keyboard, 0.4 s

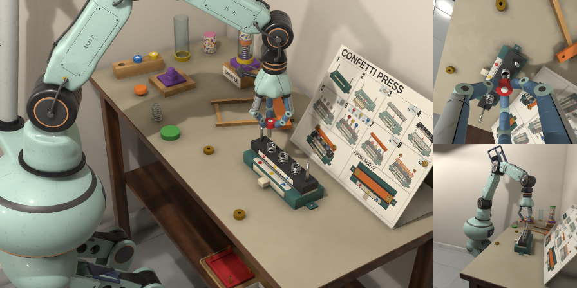R 137 959 1406, -1 100 0, 85 1 52, 24, tips 0 -21 146, 17 10 146, -17 10 146. Camera 1895, 0 59 81, 100 0 0

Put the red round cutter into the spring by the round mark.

> d5 f12 s2 x15
